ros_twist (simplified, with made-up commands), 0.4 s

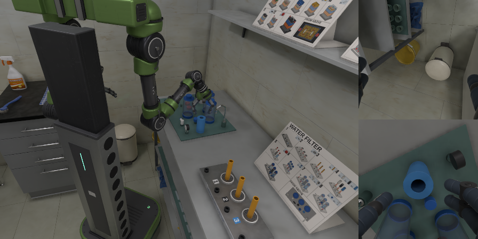R 434 -388 166, -1 0 -100, -40 92 0, 67, tips 0 -42 145, 12 42 146, -12 42 146. L 301 255 156, 40 -17 -90, -51 78 -37, 126, tips 0 75 145, 12 -74 147, -12 -74 147. Base. Camera -696 -703 883, 77 32 -56, 40 -91 4

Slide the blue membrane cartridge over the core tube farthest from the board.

right_twist: {linear: {x: 0.002, y: -0.001, z: -0.022}, angular: {x: 0.00, y: 0.00, z: 0.01}}
right_gripper: {position: 0.068}
right_thumb: {thumb_x: 0.000, thumb_y: 0.000, thumb_z: 0.000}
right_index: {index_x: 0.000, index_y: 0.000, index_z: 0.000}
right_middle: {middle_x: 0.000, middle_y: 0.000, middle_z: 0.000}
left_twist: {linear: {x: 0.000, y: 0.000, z: 0.000}, angular: {x: 0.00, y: 0.00, z: 0.00}}
left_gripper: {position: 0.126}
left_thumb: {thumb_x: 0.000, thumb_y: 0.000, thumb_z: 0.000}
left_index: {index_x: 0.000, index_y: 0.000, index_z: 0.000}
left_middle: {middle_x: 0.000, middle_y: 0.000, middle_z: 0.000}
cmd_vel: {linear: {x: 0.000, y: 0.000}, angular: {z: 0.000}}
